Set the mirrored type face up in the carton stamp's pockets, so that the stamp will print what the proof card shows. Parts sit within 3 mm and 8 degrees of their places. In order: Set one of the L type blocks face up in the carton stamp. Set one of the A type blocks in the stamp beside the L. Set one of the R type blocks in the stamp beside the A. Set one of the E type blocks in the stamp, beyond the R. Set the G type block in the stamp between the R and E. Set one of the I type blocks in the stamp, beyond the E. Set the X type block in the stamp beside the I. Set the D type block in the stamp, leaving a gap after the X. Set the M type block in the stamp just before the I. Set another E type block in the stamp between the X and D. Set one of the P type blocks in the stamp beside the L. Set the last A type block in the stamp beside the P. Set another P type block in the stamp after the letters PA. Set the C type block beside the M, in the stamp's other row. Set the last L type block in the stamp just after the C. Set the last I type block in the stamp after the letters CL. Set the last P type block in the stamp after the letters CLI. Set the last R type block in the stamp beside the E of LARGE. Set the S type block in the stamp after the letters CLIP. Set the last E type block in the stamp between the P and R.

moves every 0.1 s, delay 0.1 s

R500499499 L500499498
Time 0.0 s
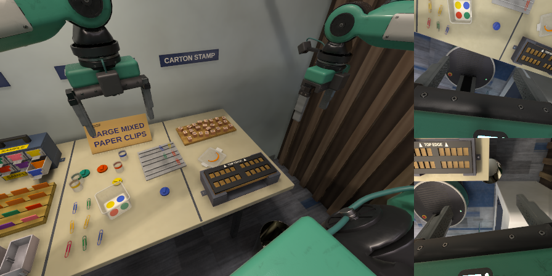C539 R574566363500600500585500553110e635508292 L455553332500600500584500554110e388513269 E468539

E490500
E466501
E433501
E400502
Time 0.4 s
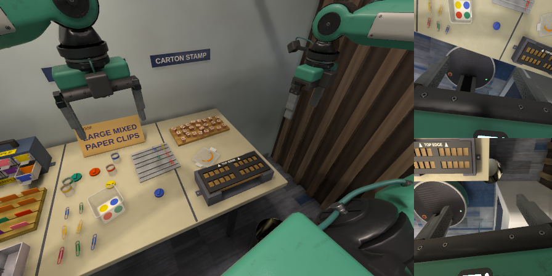C539 R559566370500600499578500562110e627508307 L443553326500600500578500563110e384513256 E462539

E377502
R500499498 E369503
E379502
E405502
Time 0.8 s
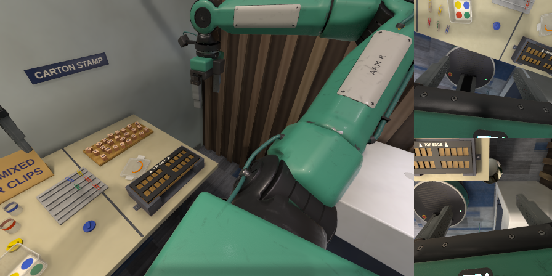C540 R481565380500600499537500593110e572508360 L403553285500600500536500593110e387513195 E432540

L500499499 E441501
hold
hold
hold
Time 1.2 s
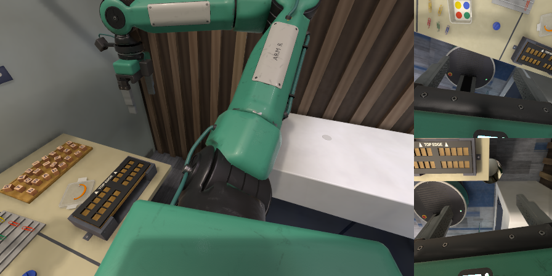C540 R451565373500600500517500598110e545508371 L394552264500600500516500599110e397513172 E420540

hold
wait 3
B501501495
B504503487
B508506478
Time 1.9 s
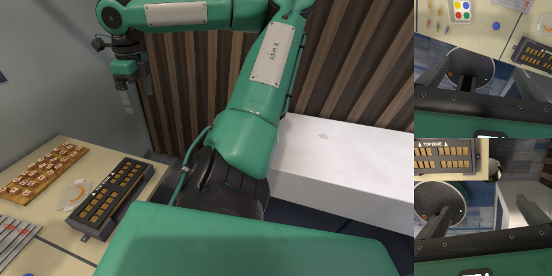C540 R451565373500600500517500599110e544508371 L394552264500600500516500599110e397513172 E420540

B511508469
B513510460
B516511451
L502499499 B519513444
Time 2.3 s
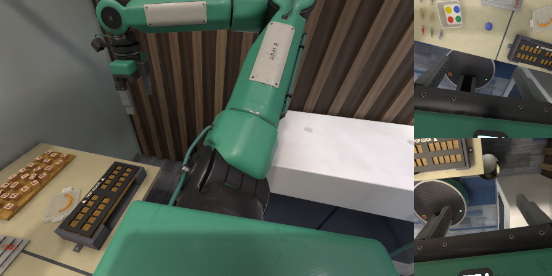C540 R451565373500600500517500599110e544508372 L394553264500600500516500599110e397513172 E420540

B521514437
B523516431
B525517426
B527518422
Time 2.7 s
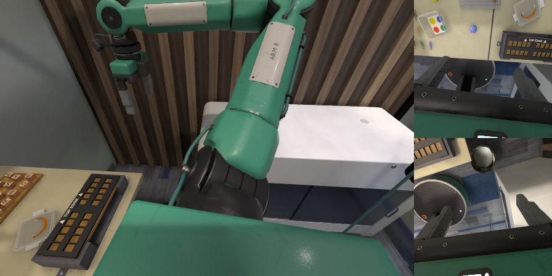C540 R451565373500600500517500599110e544508372 L394553264500600500516500599110e397513172 E420540

B527518420
B528518417
B528518416
B528519417
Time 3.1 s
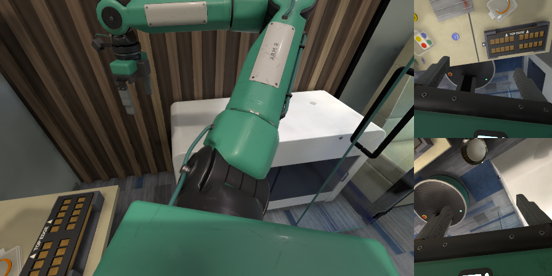C540 R451565373500600500517500599110e544508372 L394553264500600500516500599110e397513172 E420540

B528519418
B527518421
B526517424
B524516429
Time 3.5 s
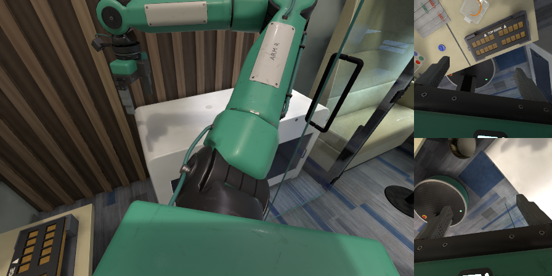C540 R451565373500600500517500599110e544508372 L394553264500600500516500599110e397513172 E420540

B522515434
B520514440
B517512447
B514510456
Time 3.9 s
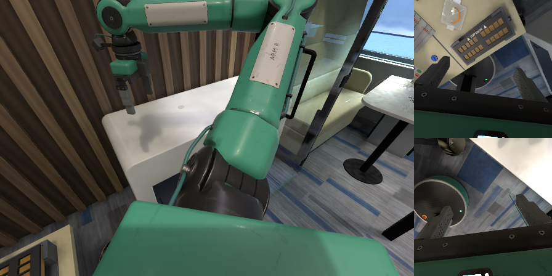C540 R451565373500600500517500599110e544508372 L394553264500600500516500599110e397513172 E420540

B512509464
B509507473
B506504482
hold
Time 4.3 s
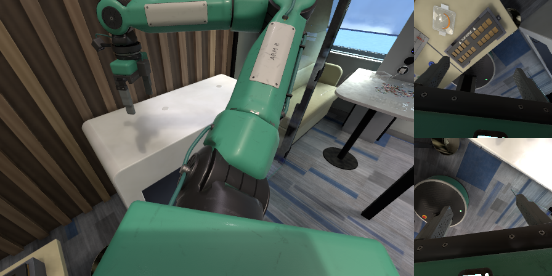C540 R451565373500600500517500599110e545508372 L394553264500600500516500599110e397513172 E420540

hold
hold
hold
hold
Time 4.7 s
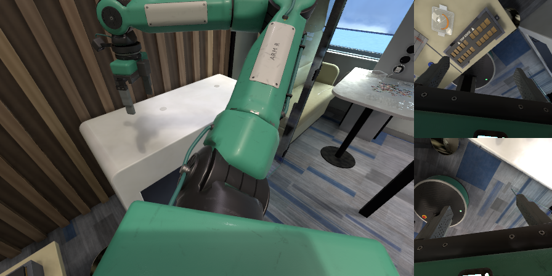C540 R451565373500600500517500599110e544508371 L394552264500600500516500599110e397513172 E420540

hold
hold
hold
E510501
E530502
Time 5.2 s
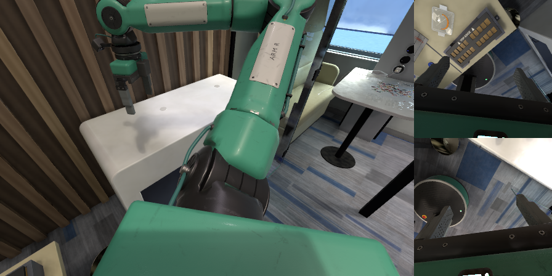C540 R452565373500600500518500598110e545508371 L394553264500600500516500599110e396513173 E420540

E558503
E588504
E616506
E640507
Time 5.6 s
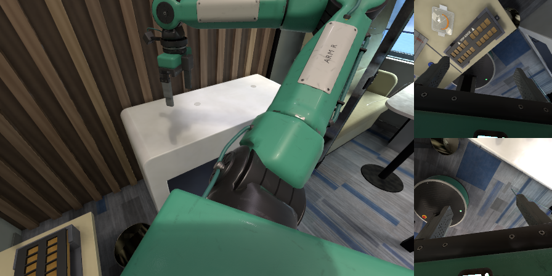C541 R499565382500600499547500588110e586507351 L410552296500600500546500589110e384512208 E438541

E657508
E667509
E670509
E665509
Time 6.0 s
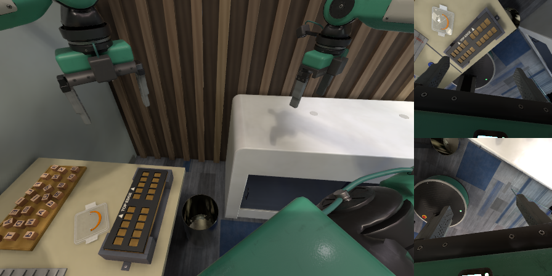C543 R595564350500600499592500538110e644507270 L472552340500600500592500539110e396512288 E478543

E653508
E633507
E609506
E579504
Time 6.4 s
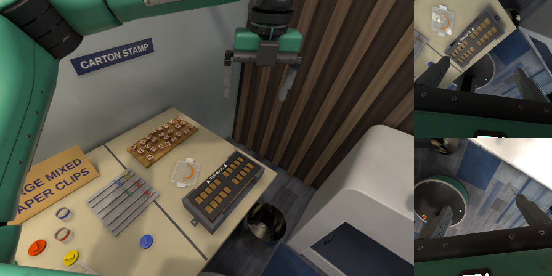C545 R646564276500600500598500479110e641506183 L539551337500600500598500480110e447511338 E512545

E547502
hold
hold
hold
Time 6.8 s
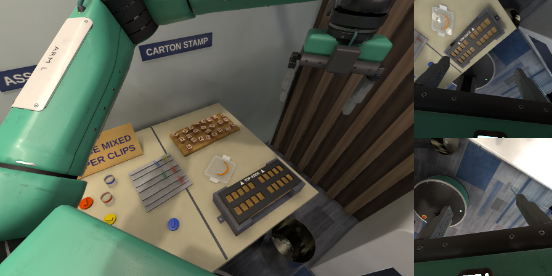C545 R651564252499600500593500464110e631506161 L555551330500600500594500465110e465511346 E521545

hold
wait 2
L493506510500502500460
L487513522500504500460
L481522535500506500460
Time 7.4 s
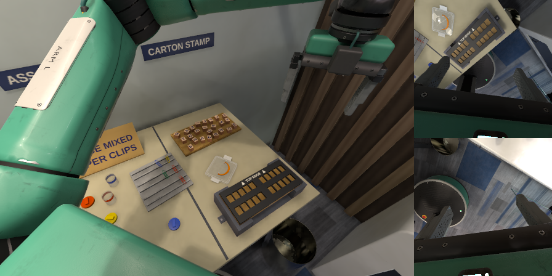C545 R651564252499600500593500463110e631506161 L554553333500600500593500463096e462514348 E522545

L477527543500509500460
L474531548500511500461
L474531549500511499500e473525512
L474532549501511500500e475522509
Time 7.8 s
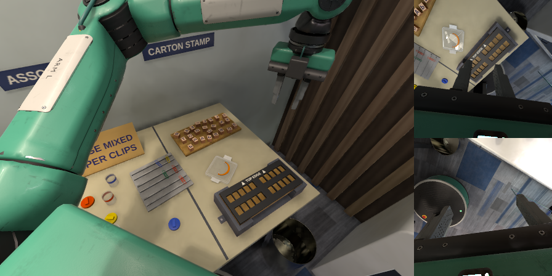C545 R651564252499600500593500463110e631506161 L545565351500600499587500451030e451524353 E522545

L474532549501511500500e479523508
L474533549500512500500e481524507
L475533548500512500500e481522505
L475533548501511500500
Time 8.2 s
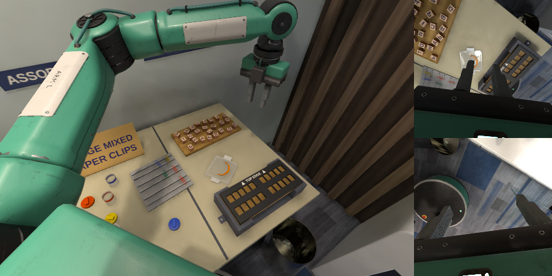C545 R651564252499600500593500463110e631506161 L534579372500600499577500437030e442534356 E522545

L475534548501511500500
L475535548501512500500
L475536547500512500500
L476537546500511500500e498520502
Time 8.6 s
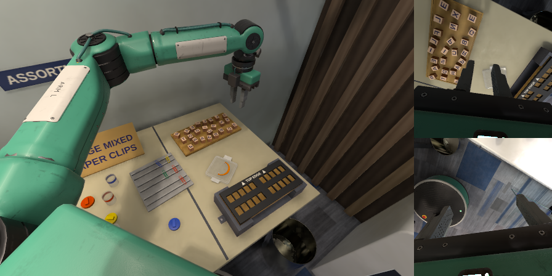C545 R651564252499600500593500463110e631506161 L524594393500600499566500424030e438544358 E522545

L476538545501511500500e501520502
L477539543501511499500e503522502
L480540539501510500500e507523501
L485535529501507500500e508519501
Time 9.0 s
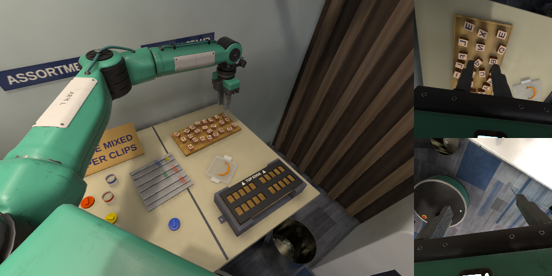C545 R652564252500600500593500463110e631506161 L514611411500600499553499415030e439553358 E522545

L492527516501504500500e509514501
L496514506501502500500
L499503501
hold
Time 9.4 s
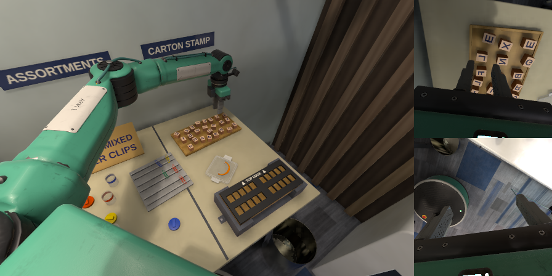C545 R651563252499600500593500463110e631506160 L511620418500600500548500412030e440556358 E522545

hold
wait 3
L499498499
hold
hold
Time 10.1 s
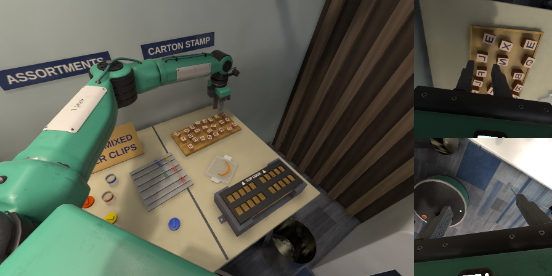C545 R652563252499600500593500463110e631506161 L511620418499600500548500412030e440555358 E522545

hold
L498512500
L497524501500500499500
L498523501
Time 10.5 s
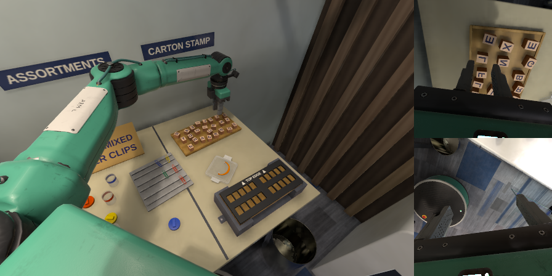C545 R652563252499600500593500463110e631506161 L510625418500600500548500412030e440558358 E522545

L499513500
L500507499
L499507499
L499505499
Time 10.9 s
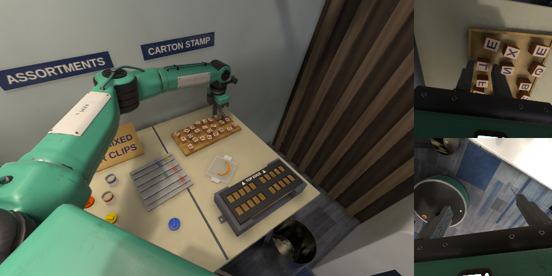C545 R652563252499600500593500463110e631506161 L510630418500600500548500412030e440561358 E522545

L499503499500500500470
hold
hold
hold
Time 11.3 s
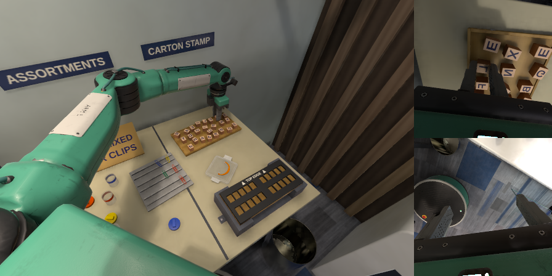C545 R652563252499600500593500463110e631506161 L510631418500600500548500412021e441561358 E522545

L499498500
L499488500
L500476498
L505468489e498482501
L512467478
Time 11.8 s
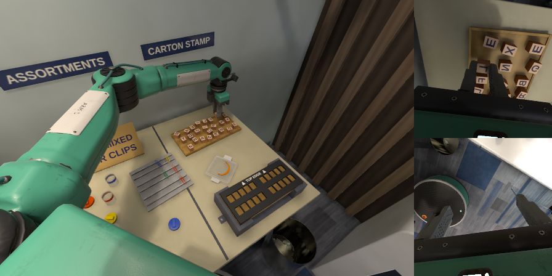C545 R652563252499600500593500463110e631506161 L511623416500600500548500412021e439557358 E522545

L522470464499499500500
L529475453499499500500
L533481447e507490500
L534485445e512490500
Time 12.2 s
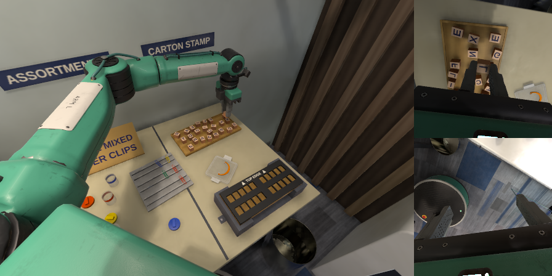C545 R652564252499600500593500463110e631506161 L523613399500600500549500413021e440552358 E522545

L534489445499499500500e517493500
L534491445e519494499
L535491445500499499500e522493499
L534494444
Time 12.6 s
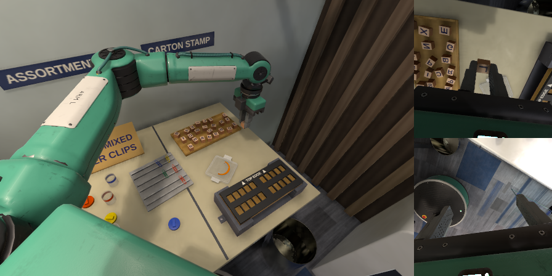C545 R651563252499600500593500463110e631506161 L538608376500600500550500413021e447547358 E522545

L534494444
L534498444499499500500
L534499446e536500495
L532502448e537499493
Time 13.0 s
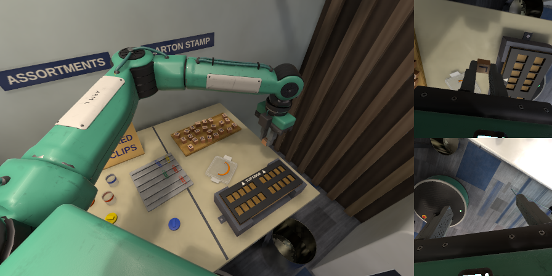C545 R651564252499600500593500463110e631506161 L553608353500600500551500414021e461548357 E522545

L525505459e531500493
L516508471
L507504486
hold
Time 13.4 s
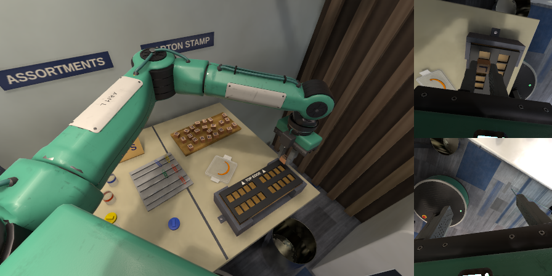C545 R651563252499600500593500463110e631506161 L562610340500600500551500414021e470547355 E522545

L499499500
L499499500500499500500
hold
hold
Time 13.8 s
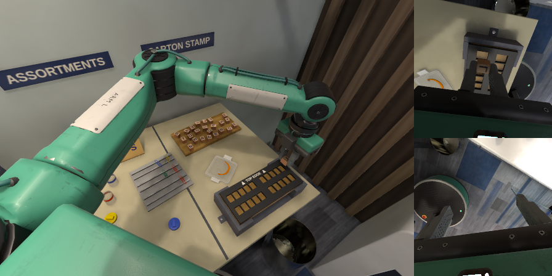C545 R651563252499600500593500463110e631506161 L562610340500600500552500414021e470547355 E522545

L499509501
L499518502
L499519501
L499512500
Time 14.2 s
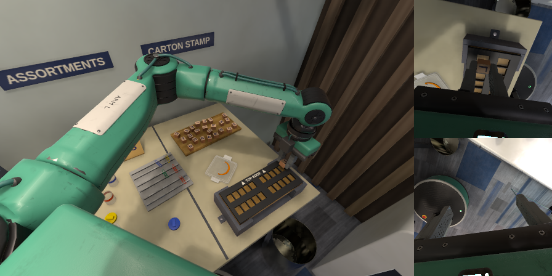C545 R651563252499600500593500463110e631506161 L562616341500600500552500414021e470551355 E522545

L499510499
L499510499
L499510499
L499510499
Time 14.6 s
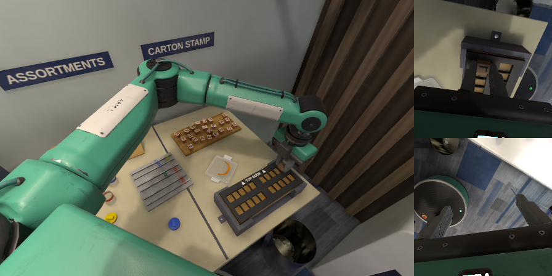C545 R651563252500600500593500463110e631506161 L562620341500600500552500414021e471553355 E522545

hold
L499509500
hold
hold
L499511500
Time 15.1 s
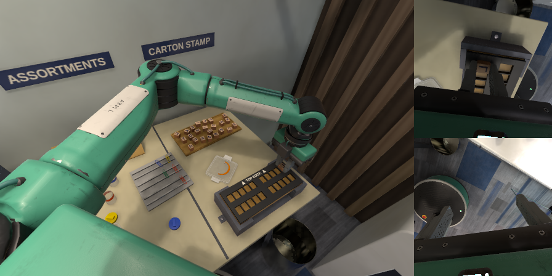C545 R652563252500600500593500463110e631506162 L562620341500600500552500414021e471554355 E522545

L499513499
L499514499
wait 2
L498507499
L498501499
L498499499
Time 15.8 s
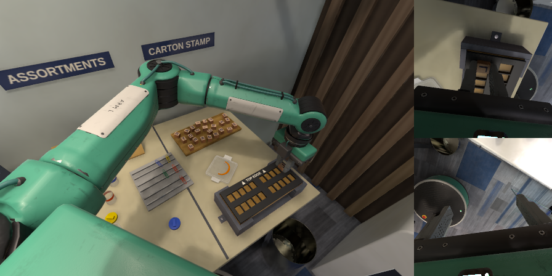C545 R652563252499600500593500463110e631506161 L562620341500600500552500414021e471553355 E522545

L498499499499500500512
hold
L499499499500500500500
hold
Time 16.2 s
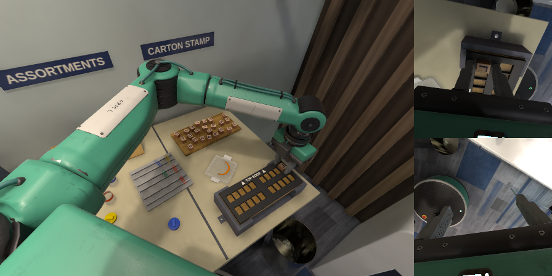C545 R651563252500600500593500463110e631506161 L562620341500600499552500414033e471554355 E522545

L499497500
L499489500e500493500
L497480501e499487500
L488475506e490484502
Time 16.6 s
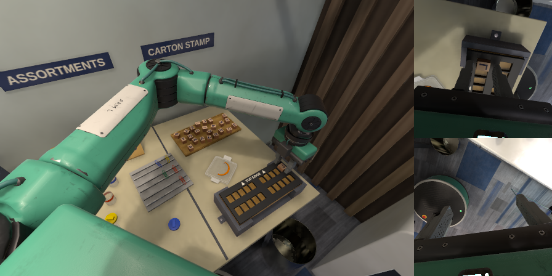C545 R651564252500600500593500463110e631506161 L562617341500600500552500414033e470552355 E522545

L476476514500501500497
L460480525500502500500
L448489532500503500500
L442497536500503500500e442500506
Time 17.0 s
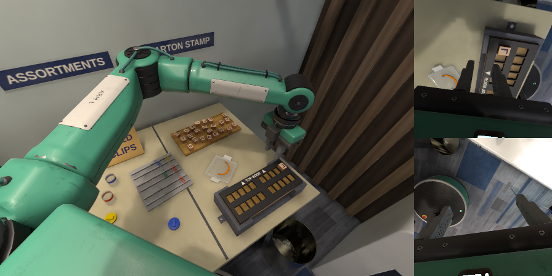C545 R651563252499600500593500463110e631506161 L546608350500600500549500413030e454547358 E522545

L442502536500503501500e445500502
L443507536500503501500e448504499
L444510536500503501500e447506496
L444512535500504500500e452508494
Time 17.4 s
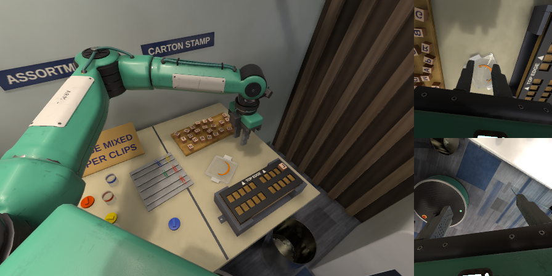C545 R651564252499600500593500463110e631506161 L523611365500600500545500411030e430548357 E522545

L444517534500504500500e452510491
Re501501502 L446522533500503500500e459511490
L451525531500503500500
L465525522
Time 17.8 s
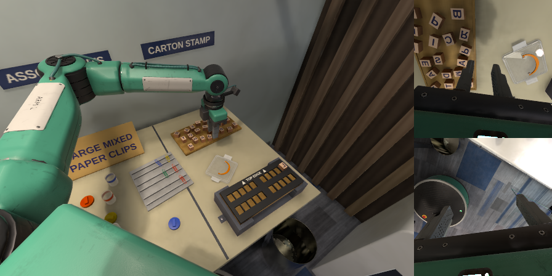C545 R652563252500600500593500463110e631506161 L500619379500600499541499409030e412553353 E522545

L478525513500501501500
L491515505
L497505501
hold
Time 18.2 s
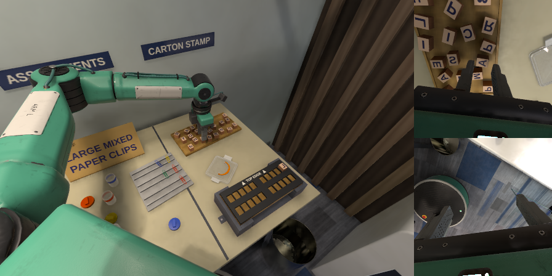C545 R652563252499600500593500463110e631506161 L495626383499600499540499408030e409556352 E522545

hold
L500505500501500499500
L500510501
L500511500
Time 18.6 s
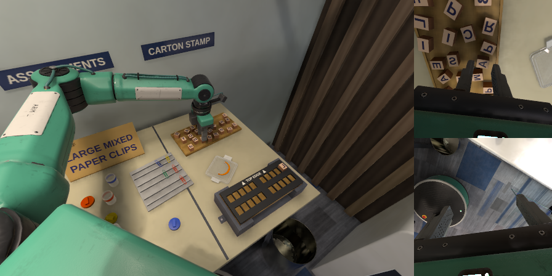C545 R652563252500600500593500463110e631506161 L495628383500600500540500408030e409557352 E522545

L500508500
L499505500
L499503500500499499470
hold
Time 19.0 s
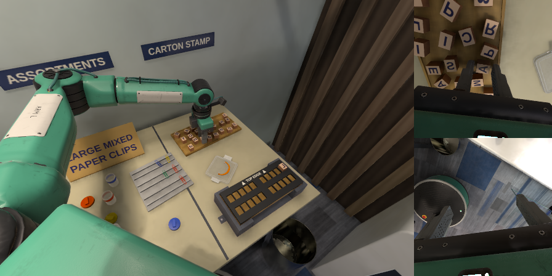C545 R652563252500600500593500463110e631506161 L495631383500600500540500408021e409558352 E522545

hold
hold
L499498499
L499488499
L501476498e499488500
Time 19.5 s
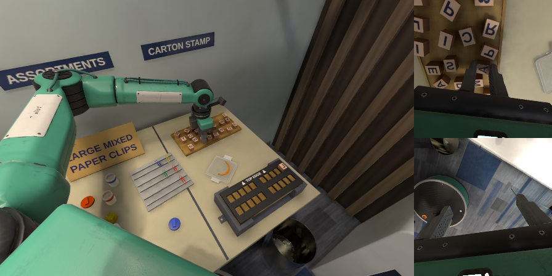C545 R652563252500600500593500463110e631506161 L495630383500600500541500409021e409558352 E522545

L508468493e505485503
L518467486e512484504
L532471476500498500500
L542475468500497501500
